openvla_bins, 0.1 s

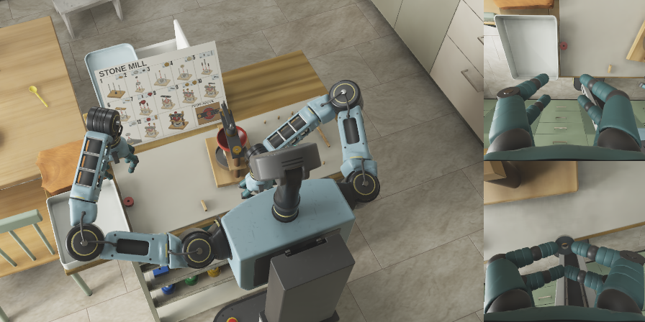R 54 113 1847, 0 55 84, 99 -10 7, 15, tips 19 -15 109, 19 16 110, -19 6 107, -19 -6 107. L -352 19 1602, -1 55 84, 93 -31 21, 44, tips 18 30 131, 19 -30 131, -19 -30 131, -19 30 131. Base. Camera 1649, 1 -55 -83

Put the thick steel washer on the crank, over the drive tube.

128 126 126 128 128 128 0 128 128 128 128 128 128 128 128 128 128 128 128 128 128 128 128 128 128 101 128 128 128 128 128 128 128 128 128 128 128 128 128 128 128
